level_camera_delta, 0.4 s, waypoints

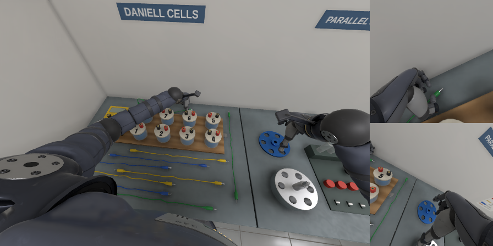R 339 417 258, 0 100 0, 35 0 94, 72, tips 15 -12 123, 15 106 124, 6 44 74, -10 40 67, -21 39 60. L 22 614 578, 24 97 -1, -8 0 -100, 11, tips 18 -29 107, 18 -65 108, 6 -43 74, -10 -40 66, -21 -39 59. Base. Camera 645, 0 80 60, 100 0 0

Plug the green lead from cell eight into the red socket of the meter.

R500500500500500500499t500500500i500500500m500500500r500500500l500500500 L499536501499499500499t501499500i500500500r500500499l501500500 B500500500
